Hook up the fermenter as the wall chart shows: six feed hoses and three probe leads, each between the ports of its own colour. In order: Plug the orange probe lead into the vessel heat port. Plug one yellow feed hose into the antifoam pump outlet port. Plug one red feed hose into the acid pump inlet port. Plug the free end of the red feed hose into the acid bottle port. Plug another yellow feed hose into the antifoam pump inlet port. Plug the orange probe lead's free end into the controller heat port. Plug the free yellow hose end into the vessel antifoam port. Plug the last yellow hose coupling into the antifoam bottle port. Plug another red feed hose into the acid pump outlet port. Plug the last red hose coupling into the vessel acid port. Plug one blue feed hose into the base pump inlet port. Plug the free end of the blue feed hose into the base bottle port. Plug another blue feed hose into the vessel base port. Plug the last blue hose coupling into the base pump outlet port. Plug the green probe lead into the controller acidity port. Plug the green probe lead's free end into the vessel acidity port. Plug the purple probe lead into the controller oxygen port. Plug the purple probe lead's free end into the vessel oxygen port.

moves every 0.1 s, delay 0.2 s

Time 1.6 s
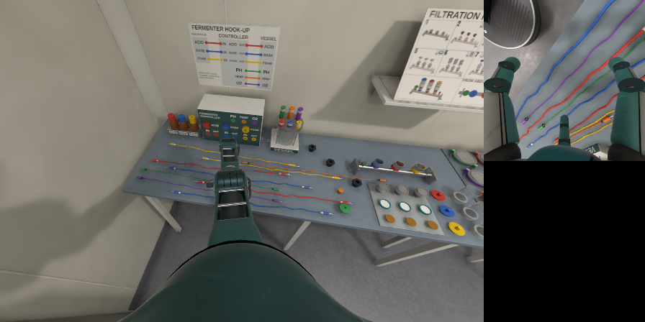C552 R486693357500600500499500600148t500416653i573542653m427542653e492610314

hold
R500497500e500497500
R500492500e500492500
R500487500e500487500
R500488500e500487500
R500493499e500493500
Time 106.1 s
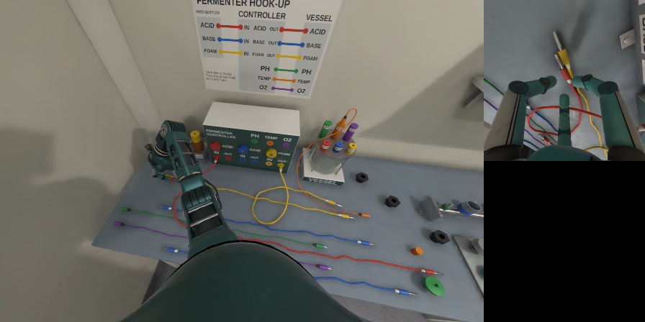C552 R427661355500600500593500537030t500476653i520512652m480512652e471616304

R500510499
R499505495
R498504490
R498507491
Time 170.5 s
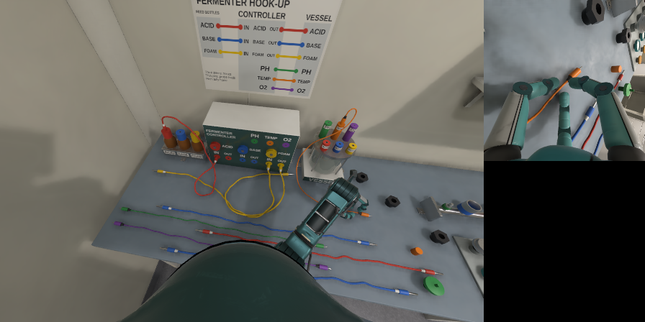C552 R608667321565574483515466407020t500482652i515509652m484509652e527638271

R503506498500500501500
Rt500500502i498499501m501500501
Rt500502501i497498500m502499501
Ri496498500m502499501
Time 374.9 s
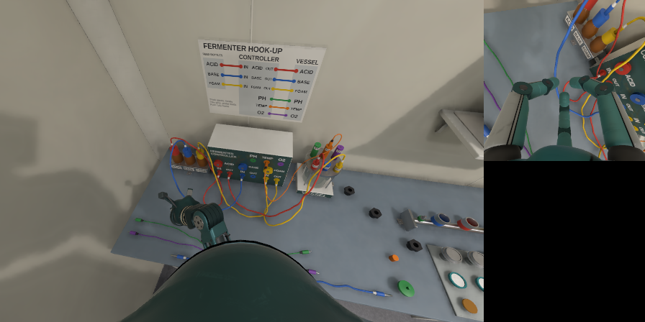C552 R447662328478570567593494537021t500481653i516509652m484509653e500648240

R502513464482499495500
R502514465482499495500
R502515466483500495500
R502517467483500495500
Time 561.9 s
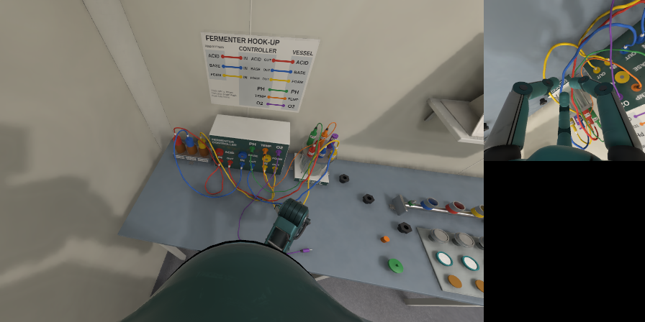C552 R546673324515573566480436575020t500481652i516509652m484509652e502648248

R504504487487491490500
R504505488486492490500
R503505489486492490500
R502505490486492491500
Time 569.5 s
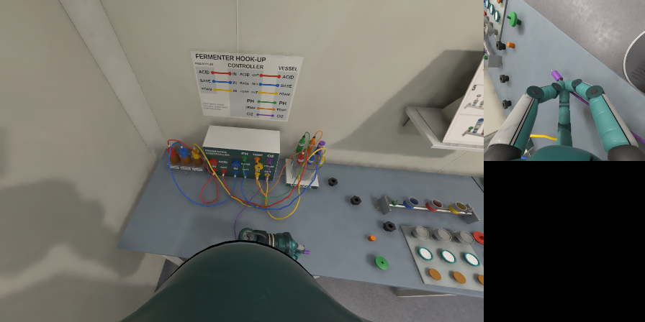C552 R555699291567574497426567505000t500495653i506504653m493504653e498647231

B507500483
B506500484
B506500485
B506500486
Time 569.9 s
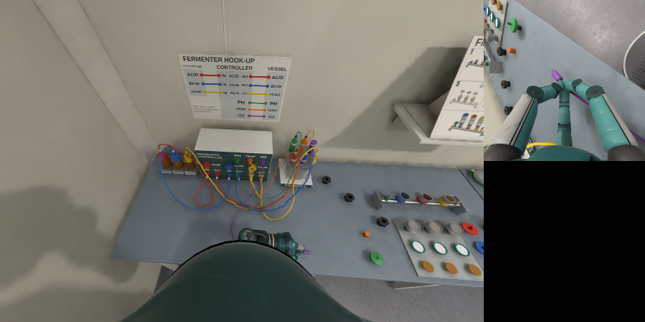C552 R556699291567574497426567505000t500495653i506504653m493504653e498647231

B505500487
B504500489
B504500491
B503500494
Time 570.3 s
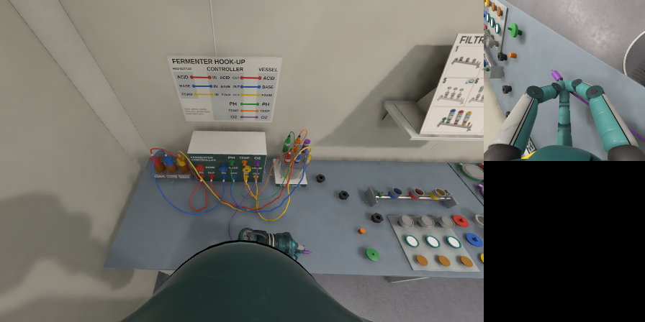C552 R555699291567574497426567505000t500495653i506504653m493504653e498647231

B502500496
hold
B501500499
B501500497
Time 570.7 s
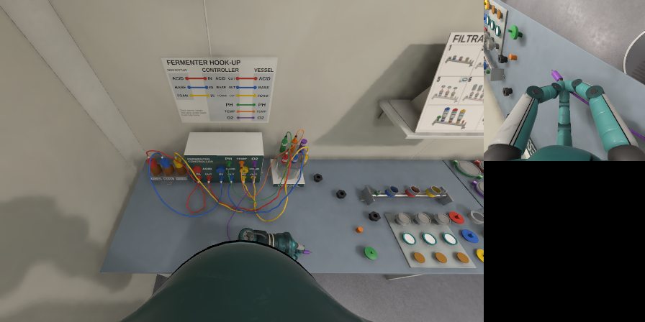C552 R555699291567574497426567505000t500495653i506504653m493504653e498647231

B502500494
B503500491
B505500489
B506500487
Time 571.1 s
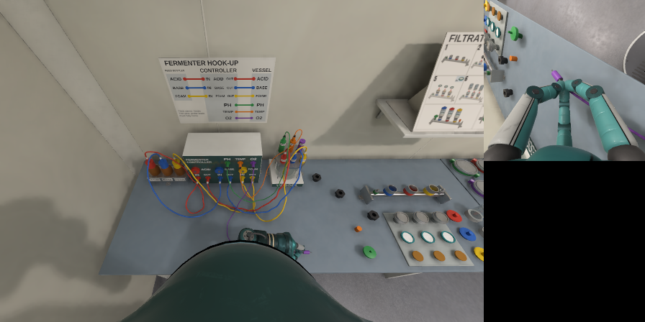C552 R556699291567574497426567505000t500495653i506504653m493504653e498647231

B506500486
B506500485
B506500484
B507500483
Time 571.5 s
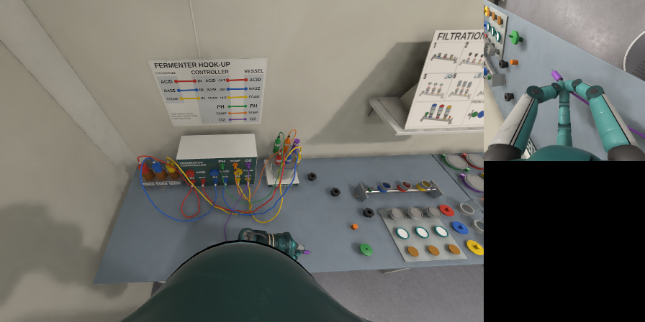C552 R555699291567574497426567505000t500495653i506504653m493504653e498647231

B507500483
B507500484
B506500485
B506500486
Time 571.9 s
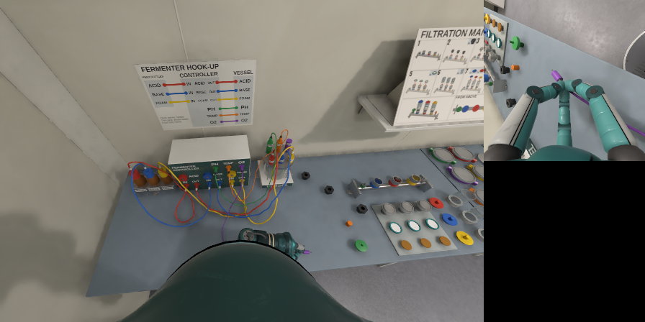C552 R555699291567574497426567505000t500495653i506504653m493504653e498647231

B505500488
B504500489
B503500491
B503500494
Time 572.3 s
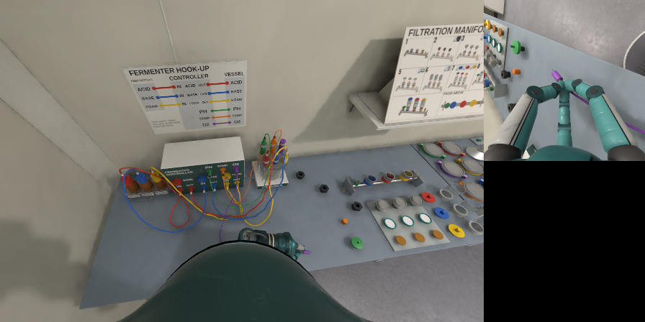C552 R555699291567574497426567505000t500495653i506504653m493504653e498647231

B502500497
hold
hold
R500490508504501502500
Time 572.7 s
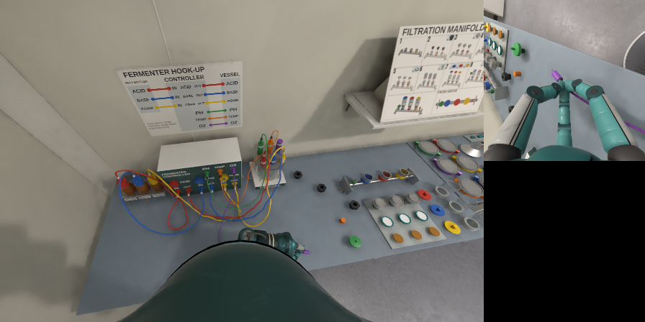C552 R555699291567574497426567505000t500495653i506504653m493504653e498647231

R499479517508502505500
R497470525511503507500
R496464529513503508500
R495461531513503508500
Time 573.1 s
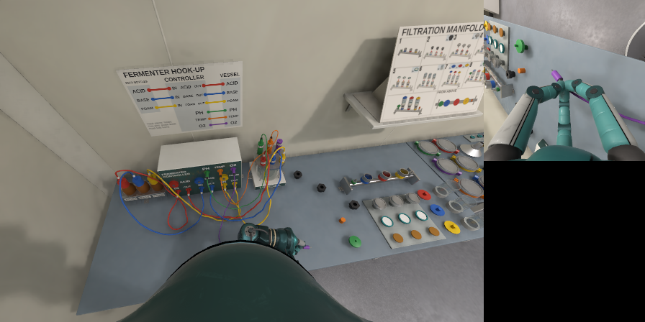C552 R555693296563578501423563512000t500495653i506504653m493504653e498647232

R493460531513503509500
R491461530513503509500
R491462531513502509500
R492463533514502510500
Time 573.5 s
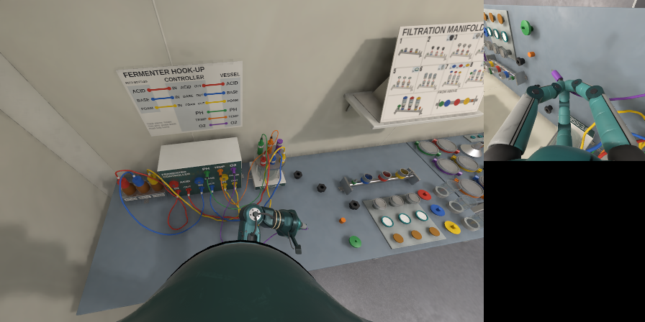C552 R552676310553584515416548527000t500495653i506504653m493504653e499648240

R493463533514502511500
R494463533513501510500
R496463534513500510500
R497463534514500510500
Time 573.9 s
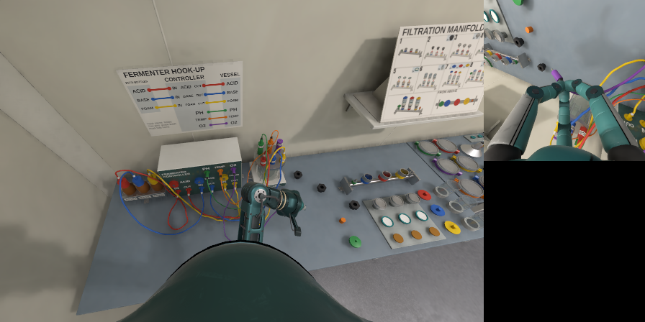C552 R548661323542586530412530537000t500495653i506504653m493504653e501647254

R499464534514500510500
R502464534514500509500
R505464535513500509500
R507466536513500510500
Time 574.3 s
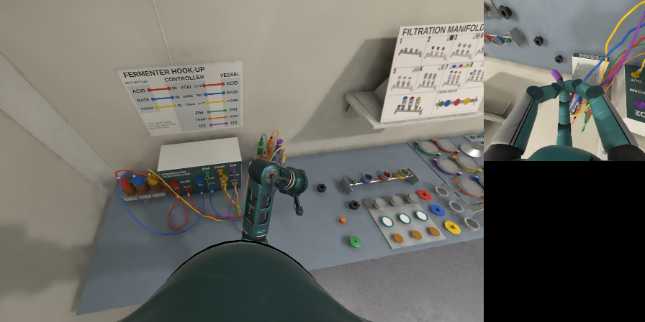C552 R547643340528582550409506541000t500495653i506504653m494504653e504643271

R509469537512500511500
R511473539511501513500
R513477540510502514500
R513484539507503515500
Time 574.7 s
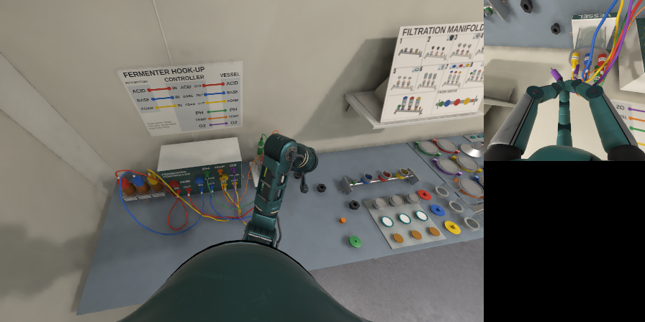C552 R550628357515575564410484540000t500495653i506504653m494504653e512635286

R511491537505503516500
R508499534503503517500
R505504531501504517500
R503508528499504517500
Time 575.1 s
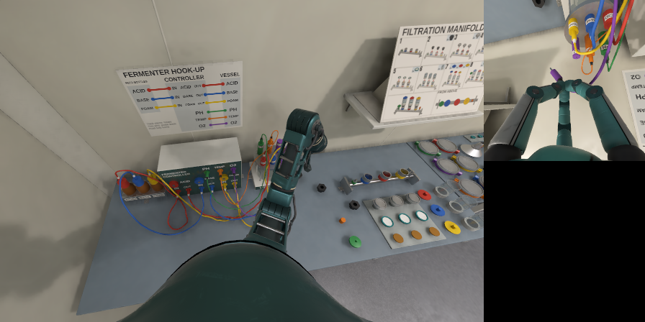C552 R554622374501570571418459541000t500495653i506504653m494504653e521624298

R500511526498504517500
R497513523498505517500
R494514520497505517500
R491514517496505517500
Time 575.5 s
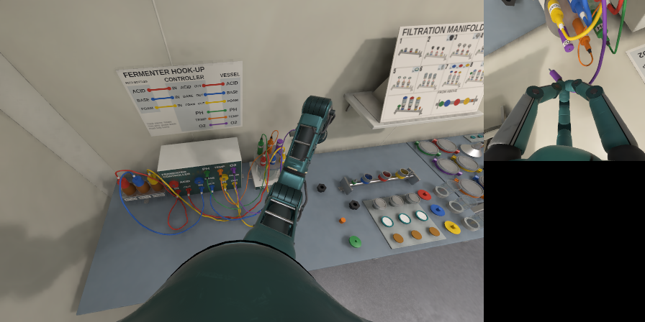C552 R555626387487570570435441547000t500495653i506504653m493504653e528614305

R490512515495505517500
R488511513494504516500
R486509512495504515500
R486507509495504513500
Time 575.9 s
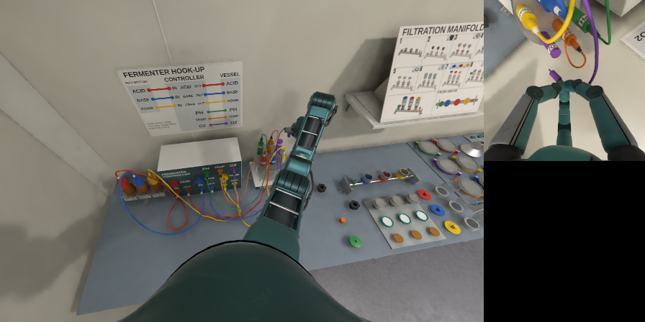C552 R550632394474569567456430556000t500495653i506504653m493504653e531606310

R489505506496504510500
R494502503498502506500
hold
R500500499
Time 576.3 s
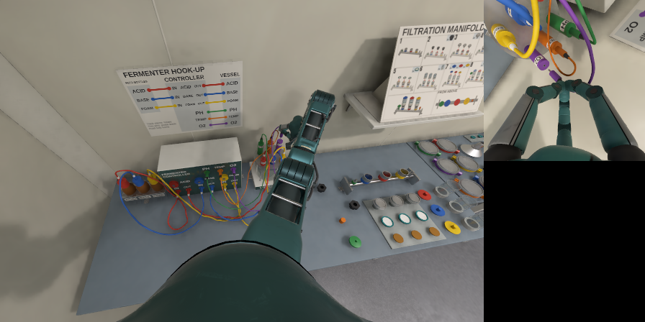C552 R545635398465568564472427562000t500495653i506504653m493504653e533598314

hold
hold
R501504496t500525483i470483475m529483475
R502508493t500526482i468482472m531482472
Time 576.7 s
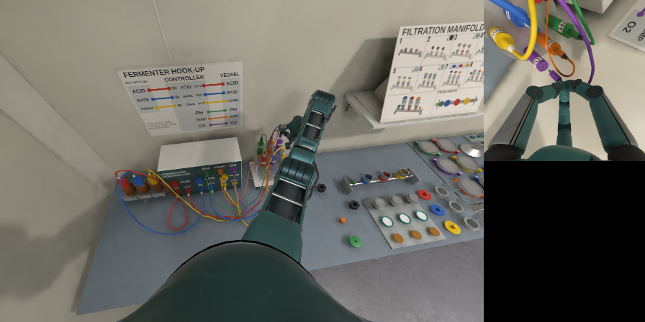C552 R545635398464568564472427562000t500495653i506504653m493504653e533598314

R502506494m532482472
R501501498t500527481i468482471
R500502502
R500504504
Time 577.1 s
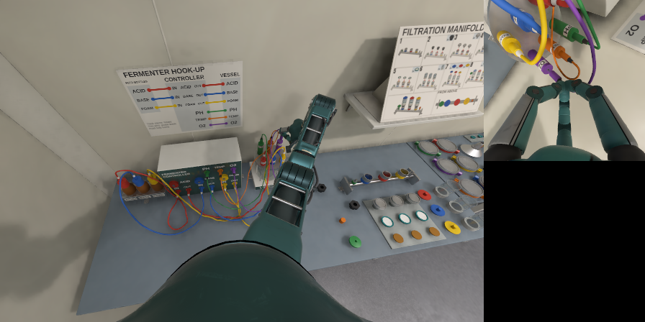C552 R546637396464568564472427562000t500495653i506504653m494504652e533601312

R500504505
R500503505
R500503504
R500503503
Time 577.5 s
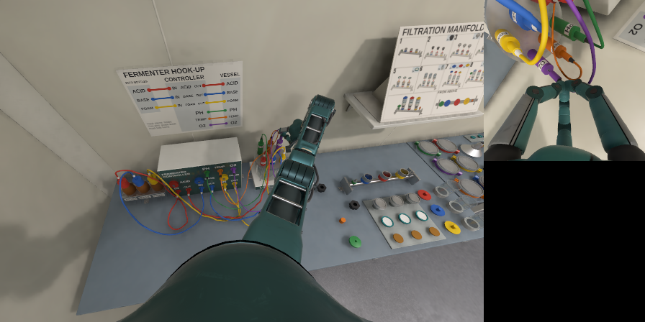C552 R546638397464568564472427562000t500495653i506504653m494504652e533599313

R500503503
R500504503
R500504502
R500504501
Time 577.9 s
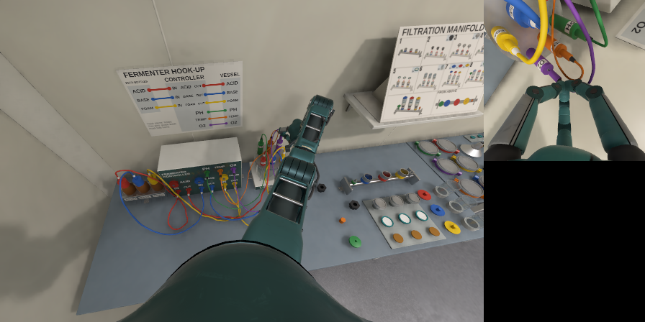C552 R546639399464568564472427562000t500495653i506504653m494504652e533597314

hold
hold
hold
R500506500
R500509501
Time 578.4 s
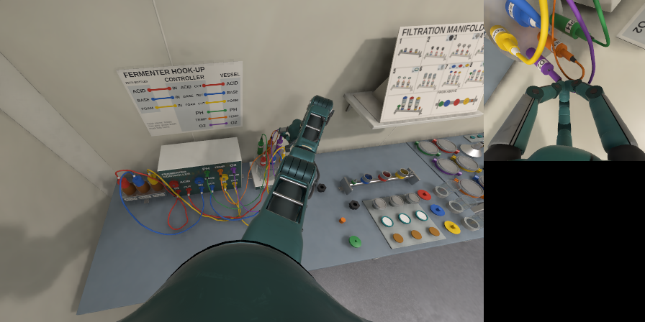C552 R546640399464568564472427562000t500495653i506504653m494504652e533597315

R501511500
R501510500i469482472
R500512499t500523485i473484478m527484478
R500514500
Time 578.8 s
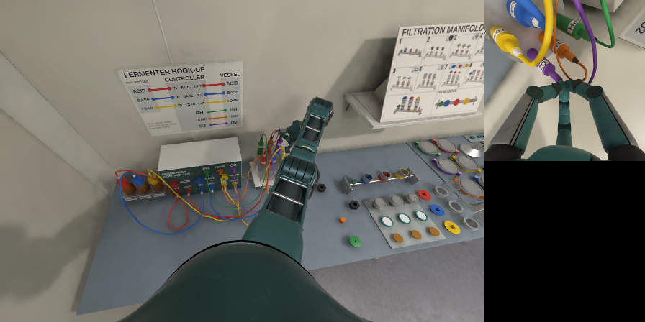C552 R546641400464567565472426561000t500495653i506504652m494504652e533597315

R500515500t500524484i471483476m528484476
R500517499t500523485i473484478m527484478
R500518499t500519488i477487483m523487483
R501518499t500516491i481489487m518489487
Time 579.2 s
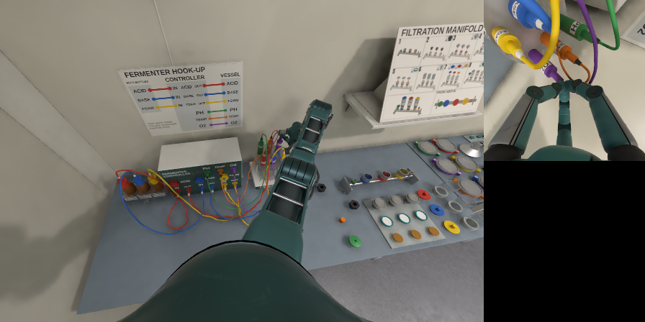C552 R546643400464567565472426561000t500495653i506504653m494504652e534597315

R501520499t500512494i486492492m513492492
R500519500t500510495i487493492m512493492
R501517501t500511494i485492491m515492491
R500518501t500506497i489494494m510494495
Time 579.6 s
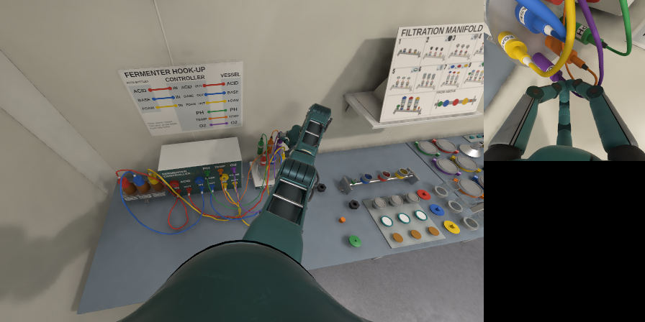C552 R547646399464567565472426561000t500496652i508505654m492504653e534598314

R499518500i489494494m509495495
R498518501
hold
R499508503t500506497i487492493m513493493
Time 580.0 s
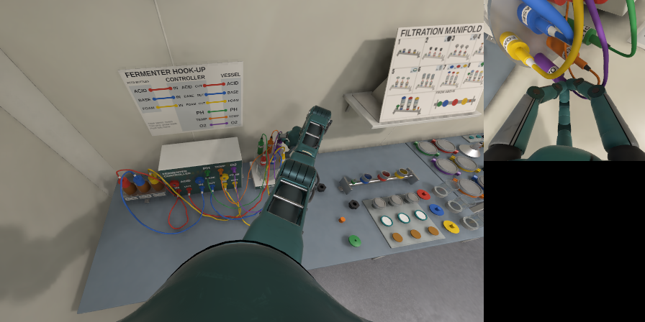C552 R547648400464566566472425560001t500497652i510506654m490506654e534599315

Rt500507496i486492492m514492492
Rt500508496i484491492m515491492
Rt500508496i483490491m516491491
Rt500509495i482490490m517490490
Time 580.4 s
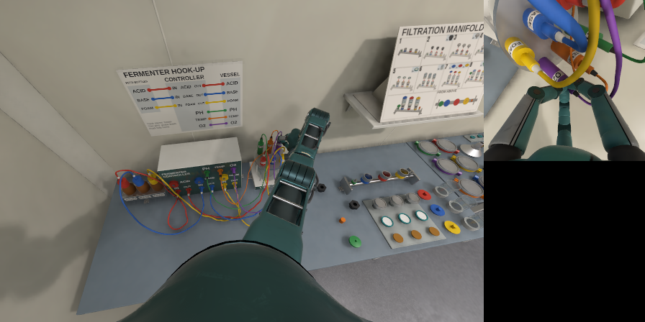C552 R547651398464568564472426562001t500497652i510506654m490506654e533600313

Ri481489489m518489489
Rt500506496i486492492m514492492
R500502501t500504497i488493493m512493493
R500500500t500495500i496498496m504498496
R500498500t500486501i505503498m496503498
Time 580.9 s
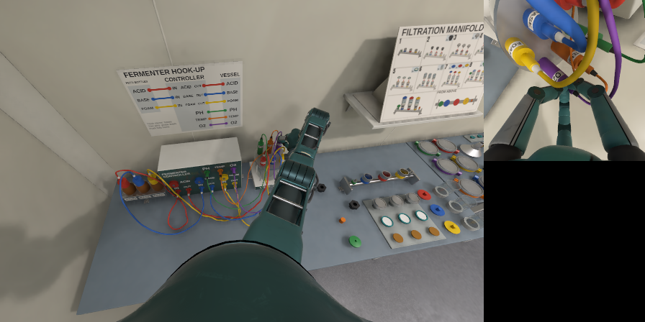C552 R547651398464568564472427562001t500498652i510506655m490506654e533599313

R500497500t500483500i508504498m493504498
R500495499t500495501i500500499m500500499
R501494497t500496500i503501500m497502500
R503494493t500493500i506503500m494504500
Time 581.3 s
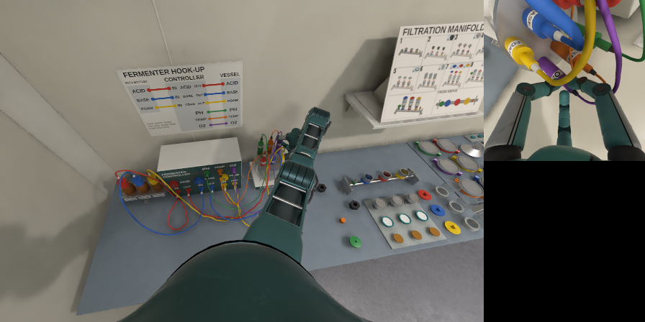C552 R547650397464568564472427562017t500483652i514508652m486508652e533600312

R506494489t500489500i509505500m490506500
R508494487
R508492486
R506493489i502501500
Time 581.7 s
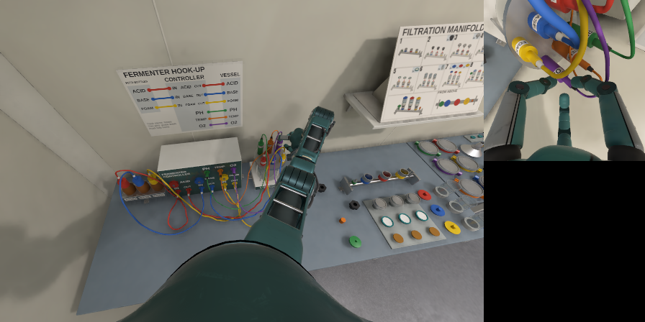C552 R548647395465568564472427562027t500477652i519511652m481511652e534603311

R502497495
hold
hold
hold
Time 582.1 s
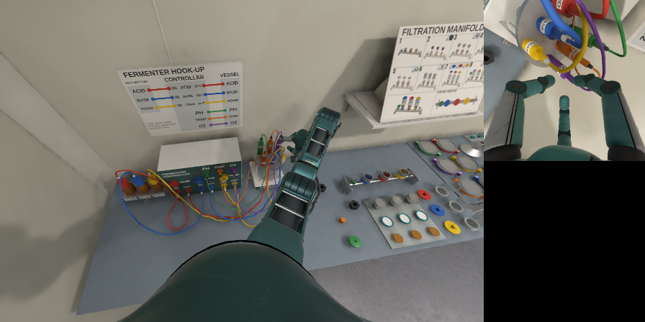C552 R551645390465568564472427562036t500473653i523513652m477513652e535606308

hold
hold
R501499500
hold
hold
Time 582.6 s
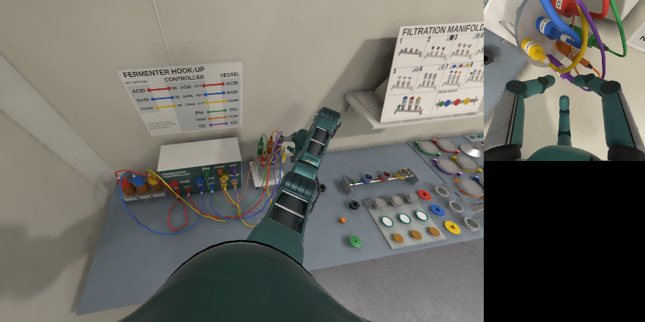C552 R551645390464568564472427562037t500473653i523513652m477513652e535606308

hold
R500495499
R500490499
R501487499
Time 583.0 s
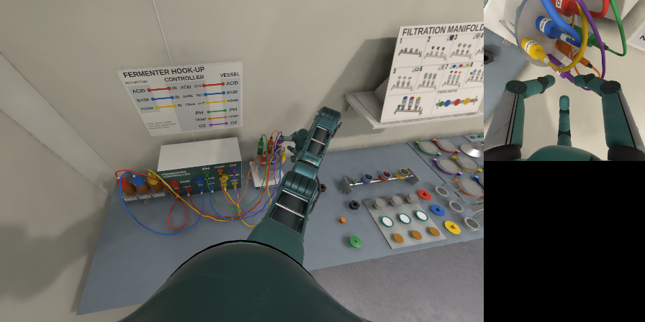C552 R551644390464568564472427562037t500473653i523513652m477513652e535606308

R501488499
R500493499
hold
hold
